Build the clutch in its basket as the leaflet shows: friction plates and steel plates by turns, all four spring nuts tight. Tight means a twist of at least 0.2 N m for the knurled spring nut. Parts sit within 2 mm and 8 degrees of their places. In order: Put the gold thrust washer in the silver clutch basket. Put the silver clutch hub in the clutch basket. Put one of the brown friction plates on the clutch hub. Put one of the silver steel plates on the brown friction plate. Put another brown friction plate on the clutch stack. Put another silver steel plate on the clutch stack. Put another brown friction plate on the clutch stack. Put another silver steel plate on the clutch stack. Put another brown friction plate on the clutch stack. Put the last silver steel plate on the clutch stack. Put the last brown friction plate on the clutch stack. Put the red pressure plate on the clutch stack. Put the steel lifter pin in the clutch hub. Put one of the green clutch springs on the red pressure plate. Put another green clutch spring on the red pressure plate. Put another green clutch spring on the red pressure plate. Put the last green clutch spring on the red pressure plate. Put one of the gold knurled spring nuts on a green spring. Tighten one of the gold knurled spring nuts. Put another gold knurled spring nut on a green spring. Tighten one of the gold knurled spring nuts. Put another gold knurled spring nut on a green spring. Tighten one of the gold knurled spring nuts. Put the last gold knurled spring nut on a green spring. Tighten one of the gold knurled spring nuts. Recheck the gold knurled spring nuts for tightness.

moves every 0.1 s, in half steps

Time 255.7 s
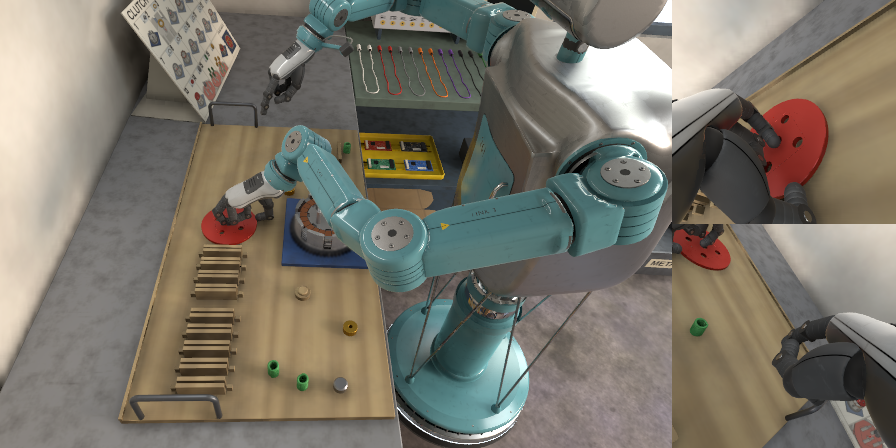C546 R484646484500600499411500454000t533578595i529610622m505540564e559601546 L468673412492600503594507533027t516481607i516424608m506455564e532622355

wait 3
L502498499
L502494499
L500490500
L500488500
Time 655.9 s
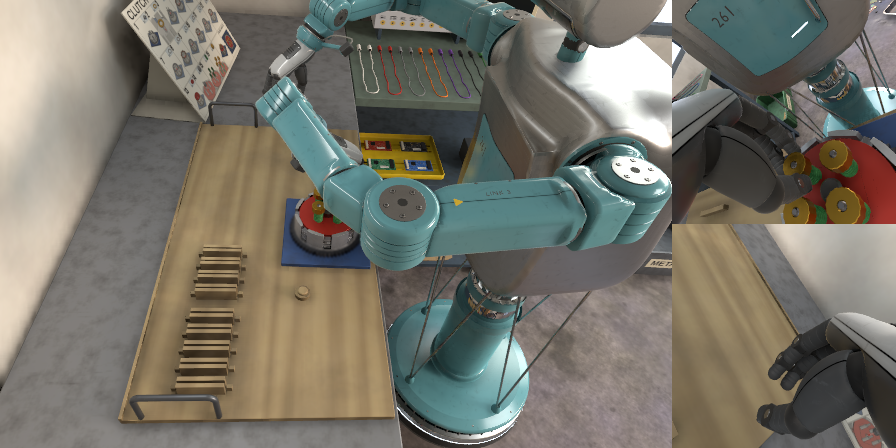C546 R485646485500600500411500454025t515527625i524567626m506567625e559600546 L514648413500600500407500463014t518470624i524437626m506445624e529604350

L502500496500544500500e495490535
L502500496500580500500e491466566
L500500497498560501500t493473488
L501500494498524501500t488474489i496521492m500505497
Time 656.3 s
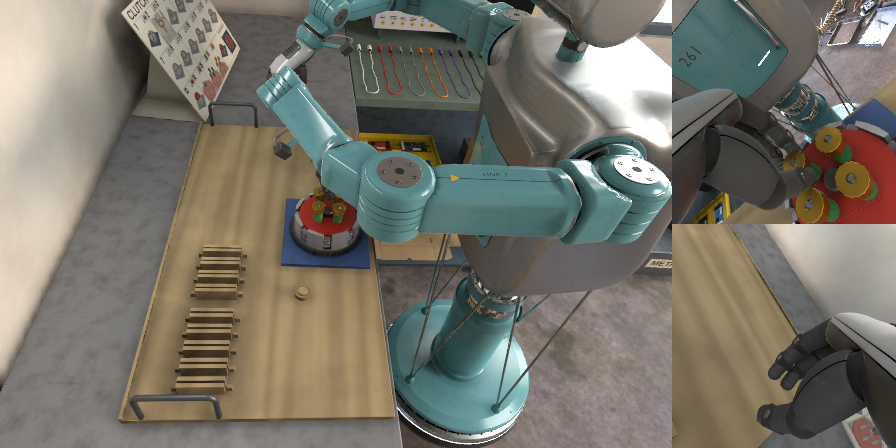C546 R485646485500600500411500454025t515527625i524567626m506567625e559600546 L514648413500600500400500497011t526467623i524436626m505447623e528600359

Lt485475489
hold
L500500500500500500500t484475488
hold
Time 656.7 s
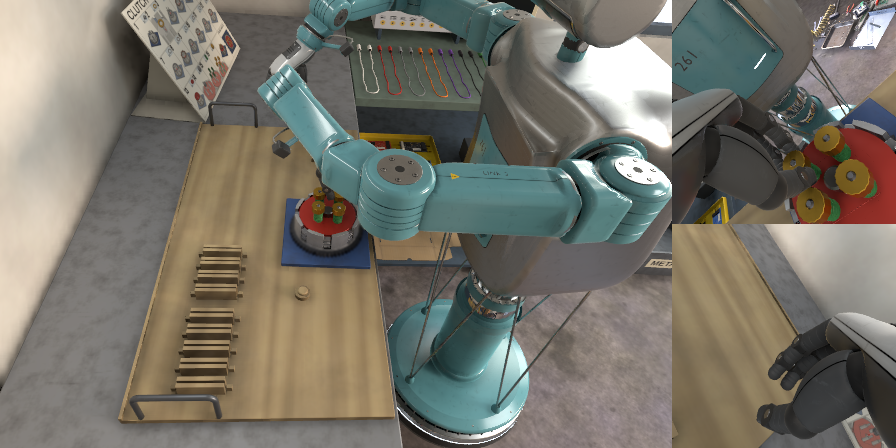C546 R485646485500600500411500454025t515527625i524567626m506567625e559600546 L514648413500600500400500499011t525467623i523435626m505447623e528600359

Lt482475488
hold
L500500497500502500500t488478491i498519493m501503498
L500500497500484500500t495491498i500508498m500501500
L501500494497460500500t500501500i500499500m500499500
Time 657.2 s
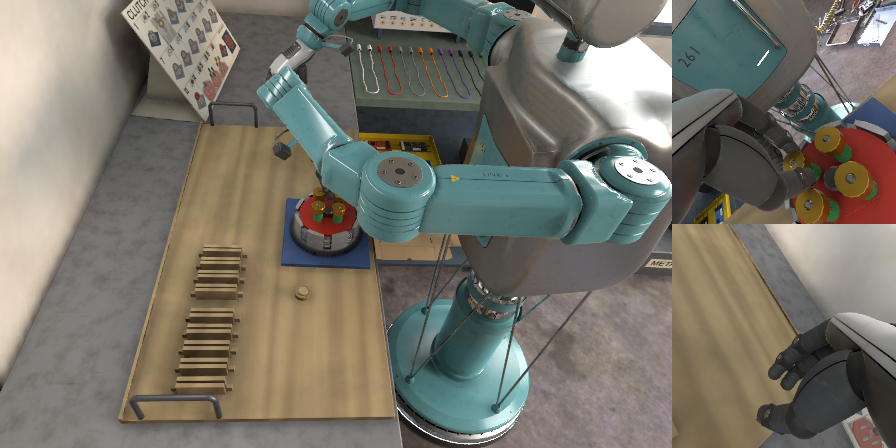C546 R485646485500600500411500454025t515527625i524567626m506567625e559600546 L514648413500600501400500493012t524468623i524435626m505447623e528600358

L502500493497464500500
L501500494500480500500t501498499i499500500m500500499
L501500494500458500500t501499500i499500500e506500457
L502500496500420500500t501501500i499498500m500498500
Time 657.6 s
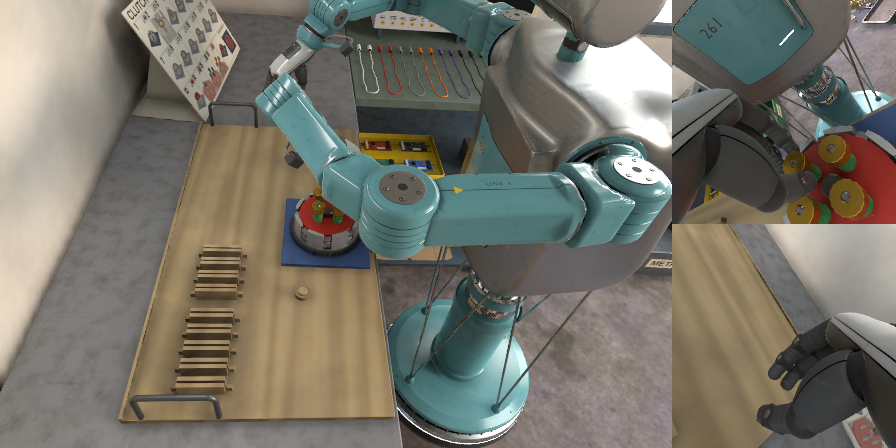C546 R485646485500600500411500454025t515527625i524567626m506567625e559600546 L514648413499600500406499466016t523470624i523434626m505445624e529601351

L502500496502430499500t499505500i500495500m500489501
L502500496502468499500t495505500i501497500m501486501
Lt493504500i501500499m501487500
Lt494500500m502493500
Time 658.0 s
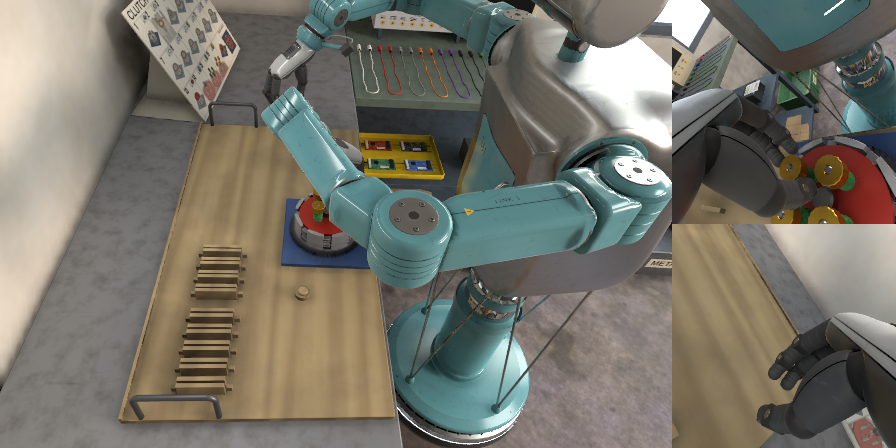C546 R485646485500600500411500454025t515527625i524567626m506567625e559600546 L514648412499600500421499439029t519475624i524431626m505431625e531602342

Lm501500501
Lm501503501
Lt499499500
L498492501
